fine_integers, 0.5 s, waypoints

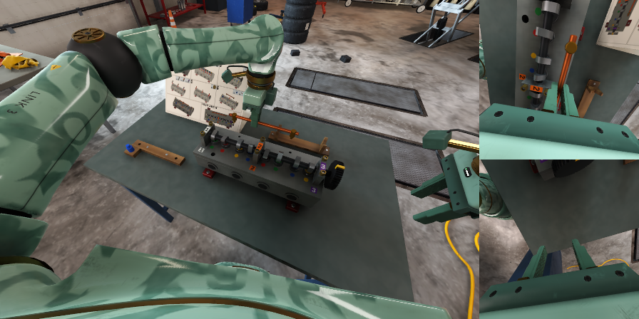R 305 -338 216, 0 0 -100, 94 -34 0, 50. L 530 20 198, -1 1 -100, 97 -26 -1, 9. Base. Camera 133 10 531, 59 9 -80, 15 -99 0
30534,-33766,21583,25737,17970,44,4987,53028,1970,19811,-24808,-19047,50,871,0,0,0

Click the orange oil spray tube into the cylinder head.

30530,-33716,21591,25744,17976,50,4987,53601,492,13671,-24890,-19104,-9,0,-1,-1,1
